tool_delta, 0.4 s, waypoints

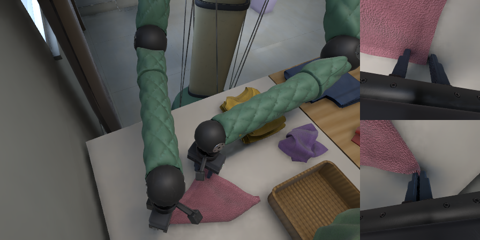R -32 663 99, -5 98 -17, -26 -18 -95, 2. L 96 698 254, 1 99 -11, -85 7 53, 37. Base. Camera 716, 2 83 56, 100 -2 0

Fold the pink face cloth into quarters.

R500500500500500500498 L500500504500500500500 B500500500
